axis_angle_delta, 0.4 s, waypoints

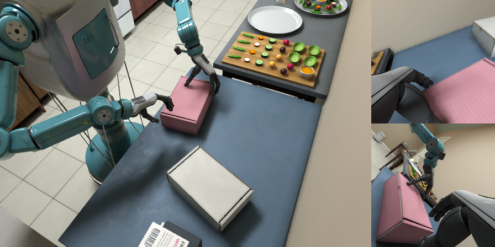R 442 -138 119, 41 27 -87, 47 75 46, 47, tips 15 16 125, 21 77 126, 4 78 125. L 514 62 78, -14 -37 -92, -99 -1 15, 96, tips 15 12 123, 21 -106 124, 4 -106 125. Base. Camera 763 -639 790, -26 57 -78, 93 36 -5

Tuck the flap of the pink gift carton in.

right position: 4.6 -9.0 1.0; rotation: 0.65 -0.13 -0.74 17.4; gripper: 4.7; thumb: 0.0 0.0 0.0; index: 0.1 0.1 0.0; middle: -0.1 0.0 0.0
left position: -0.1 0.4 0.2; rotation: 0.63 -0.75 -0.21 2.7; gripper: 9.5; thumb: -0.2 0.0 0.0; index: 0.0 0.0 0.0; middle: 0.0 0.0 0.0
base: 0.0 0.0 0.0
